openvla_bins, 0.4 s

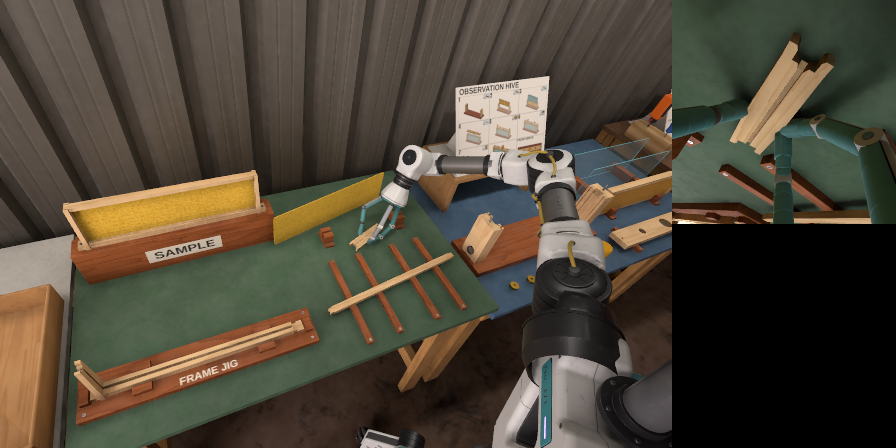R 110 52 1190, -44 84 30, 72 54 -45, 18, tips 0 -40 198, 2 1 199, -4 2 200. Base. Camera 901, 9 -68 -73

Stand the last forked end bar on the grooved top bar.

125 116 105 133 119 127 76 128 123 130 134 131 134 123 131 134 128 128 128
